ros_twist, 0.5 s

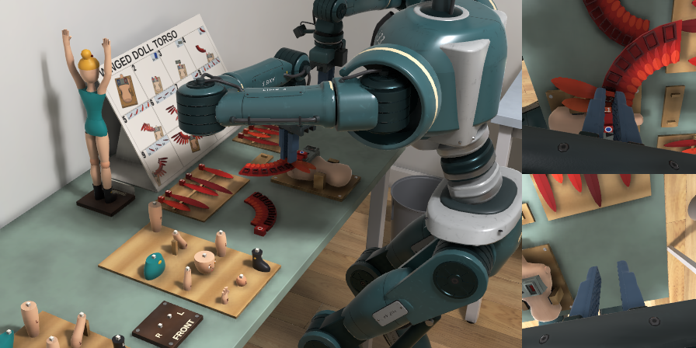R 334 -187 139, 0 0 -100, 0 -100 0, 22. L 302 72 99, 0 0 -100, 95 -30 0, 11. Base. Camera -338 1396 909, 41 -76 -50, -88 -47 1

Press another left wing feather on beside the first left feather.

right_twist: {linear: {x: 0.000, y: 0.000, z: 0.000}, angular: {x: 0.00, y: 0.00, z: 0.00}}
right_gripper: {position: 0.022}
left_twist: {linear: {x: 0.000, y: 0.000, z: -0.025}, angular: {x: 0.01, y: 0.00, z: 0.00}}
left_gripper: {position: 0.005}
cmd_vel: {linear: {x: 0.000, y: 0.000}, angular: {z: 0.000}}
